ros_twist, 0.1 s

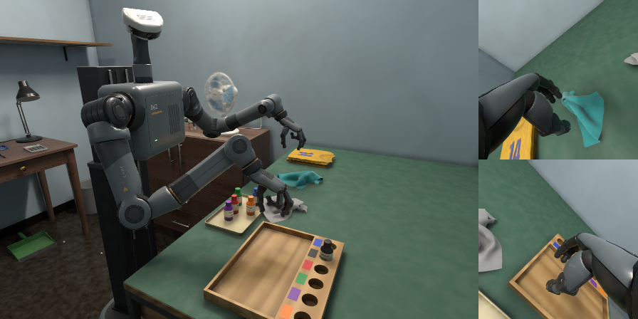R 550 -97 112, 3 -3 -100, 100 1 3, 50, tips 17 13 124, 27 80 125, 6 80 125, -13 40 67. L 520 417 170, 0 0 -100, -100 0 0, 50, tips 17 -13 123, 27 -80 125, 6 -80 124, -13 -40 66. Base. Camera 706 -849 536, -32 89 -33, 94 33 0

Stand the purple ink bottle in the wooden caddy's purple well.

right_twist: {linear: {x: -0.204, y: 0.078, z: -0.002}, angular: {x: 0.02, y: 0.01, z: -0.11}}
right_gripper: {position: 0.050}
right_thumb: {thumb_x: 0.000, thumb_y: 0.000, thumb_z: 0.000}
right_index: {index_x: 0.000, index_y: 0.000, index_z: 0.000}
right_middle: {middle_x: 0.000, middle_y: 0.000, middle_z: 0.000}
right_ring: {ring_x: 0.000, ring_y: 0.000, ring_z: 0.000}
left_twist: {linear: {x: 0.000, y: 0.000, z: 0.000}, angular: {x: 0.00, y: 0.00, z: 0.00}}
left_gripper: {position: 0.051}
left_thumb: {thumb_x: 0.000, thumb_y: 0.000, thumb_z: 0.000}
left_index: {index_x: 0.000, index_y: 0.000, index_z: 0.000}
left_middle: {middle_x: 0.000, middle_y: 0.000, middle_z: 0.000}
left_ring: {ring_x: 0.000, ring_y: 0.000, ring_z: 0.000}
cmd_vel: {linear: {x: 0.000, y: 0.000}, angular: {z: 0.00}}
